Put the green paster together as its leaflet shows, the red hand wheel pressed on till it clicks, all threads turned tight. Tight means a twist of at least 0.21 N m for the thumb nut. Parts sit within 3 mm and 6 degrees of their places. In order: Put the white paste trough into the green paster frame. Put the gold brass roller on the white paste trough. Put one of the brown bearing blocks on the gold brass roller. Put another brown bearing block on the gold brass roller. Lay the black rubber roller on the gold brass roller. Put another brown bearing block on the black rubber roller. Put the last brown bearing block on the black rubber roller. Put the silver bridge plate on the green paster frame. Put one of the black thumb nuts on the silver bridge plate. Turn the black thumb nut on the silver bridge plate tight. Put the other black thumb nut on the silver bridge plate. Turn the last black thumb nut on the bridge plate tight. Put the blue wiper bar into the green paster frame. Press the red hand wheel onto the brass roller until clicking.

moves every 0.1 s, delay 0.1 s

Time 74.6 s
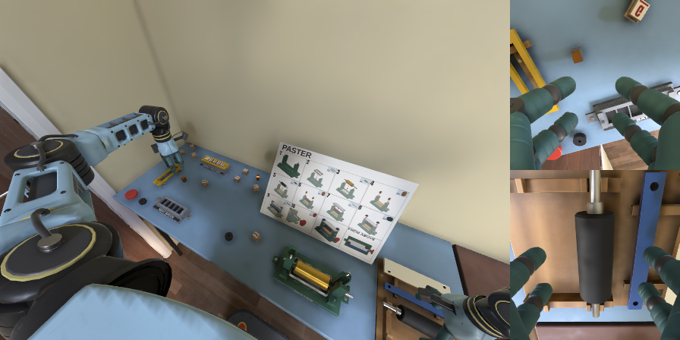C546 R608642256500600500549500587082t519451631i519549631m481549631r481451631e617560185 L415626382500600496566497425033t518525631i519476631m481476631r481524631e401559310

hold
hold
hold
L499499499
hold
R500503499t500513500i500488500m500488500r500512500
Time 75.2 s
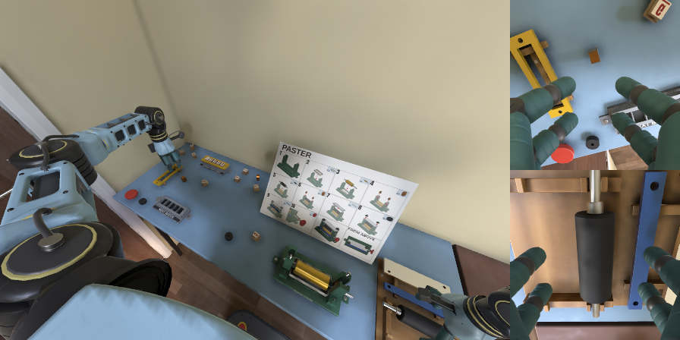C546 R608642256500600500549500587082t519451631i519549631m481549631r481451631e617560185 L411627386500600500566500425033t518525631i519476631m481476631r481524631e402559311

R500510499
R501517499t500512500i500488500m500488500r500512500
R501521499501500500500t500512500i500488500m500488500r500511500
R500520499t500512500i500488500m500488500r500512500
R500516498t500511500i500488500m500488500r500512500
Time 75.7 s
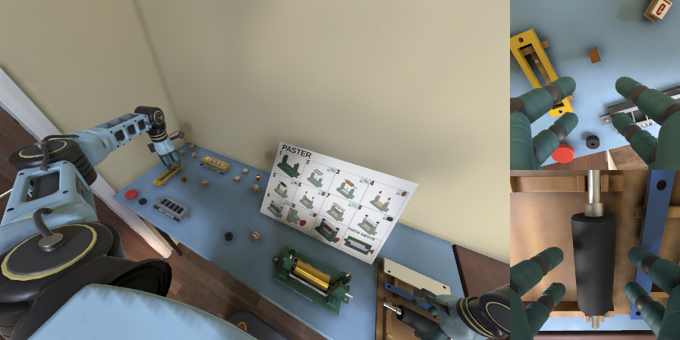C546 R608647256500600500549500587050t519468631i519534631m481534631r481465631e618562186 L411627386500600500566500425033t518525631i519476631m481476631r481524631e402559311

R500510499t500505500i500495500m500495500r500505500
Rt500501500i500495500m500495500r500506500
R500502499t500504499i500495499m500495499r500505499
Rt500510497i500486496m500486496r500514496
Rt500516496i500478493m500478493r500522493
Rt500516495i500477492m500477492r500523492
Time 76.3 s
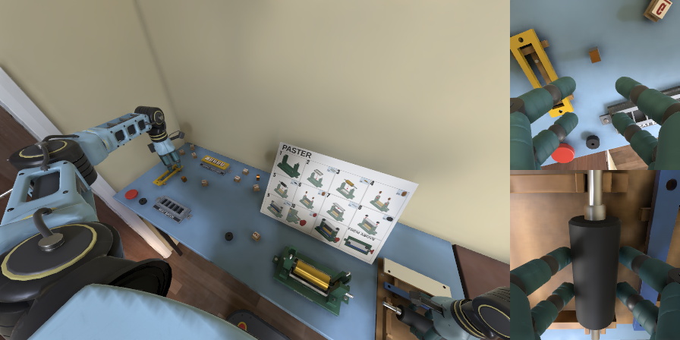C546 R608650256500600500549499587036t519474631i519527631m481526631r481474631e618563187 L411627386500600500566500425033t518525631i519476631m481476631r481524631e402559311

R500499499
R500487499m500477492
R498473501500501501500
R492457505
R482445509
R470438516e504489511
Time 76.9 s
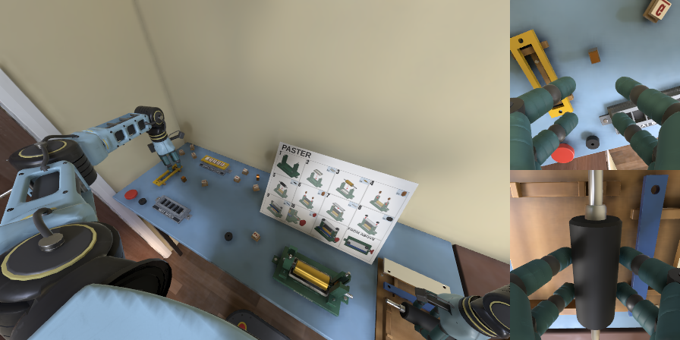C546 R606642257500600500550500587034t519476630i519526631m481525631r481475631e617561186 L410627386500600500566500425033t518525631i519476631m481476631r481524631e401559311

R459435522e506491523
R453433526e507493535
R449433528
R446435528
R441441528
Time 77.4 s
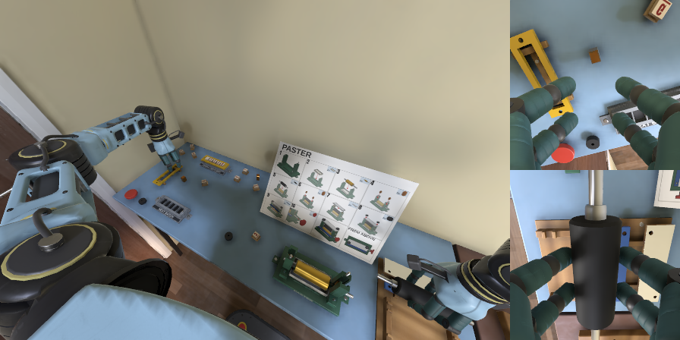C546 R590616267500600500550500587034t519476630i519526631m481525631r481475631e619558194 L410627386500600500566500425033t518525631i519476631m481476631r481524631e401559311

R434455528
R427473528
R422495526e480503580
R420513524e472508578
R425525520e467512570
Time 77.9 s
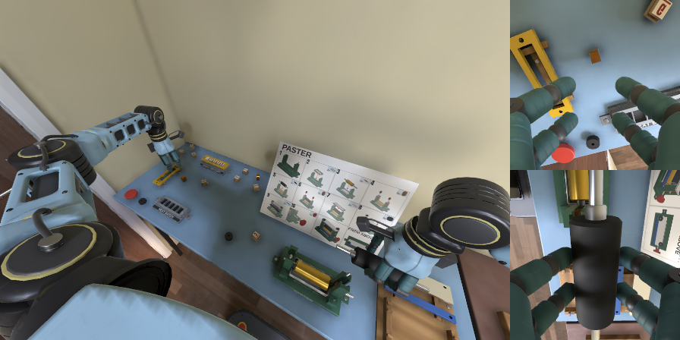C546 R563604279500600500550500587034t519476630i519526631m481525631r481475631e618556221 L410627386500600500566500425033t518525631i519476631m481476631r481524631e401559310

R432532516e466515559
R451533510
R470531505
R486522501
hold
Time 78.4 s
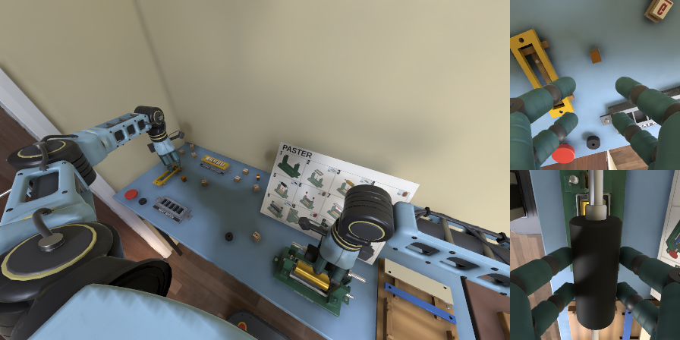C547 R542616284500600500550500587034t519476630i519526631m481525631r481475631e607562243 L411627385500600500566500425033t518525631i519476631m481476631r481524631e402559310

hold
hold
hold
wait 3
R501499498
hold
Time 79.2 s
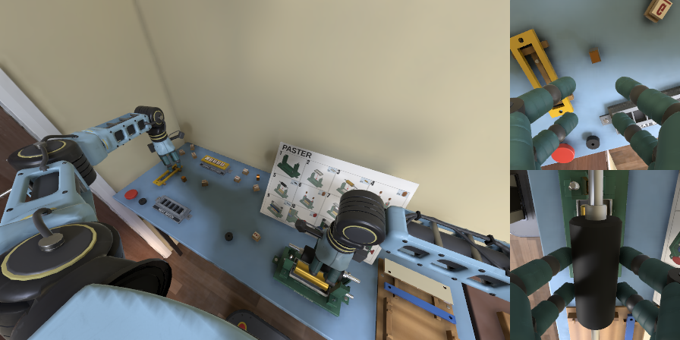C546 R541618285500600500550500587034t519476630i519526631m481525631r481475631e606563244 L411627386500600500566500425033t518525631i519476631m481476631r481524631e402559310

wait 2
R500509498500499500500
R500519498500498500500
R500527498
R500529498
R501529498
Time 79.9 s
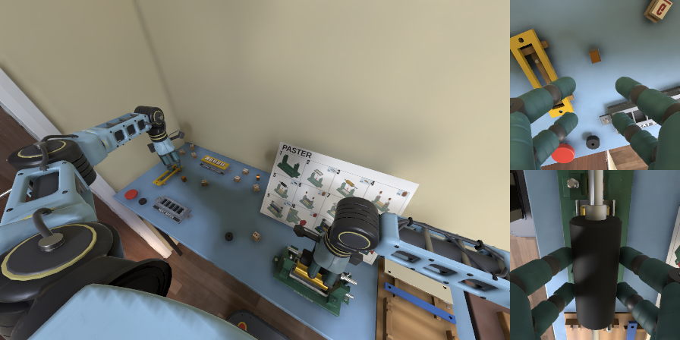C546 R541624285500600500548500588034t519476630i519526631m481525631r481475631e606566243 L411627386500600500566500425033t518525631i519476631m481476631r481524631e402559310

R501530498
R501526498
R500522498
R501513498
hold
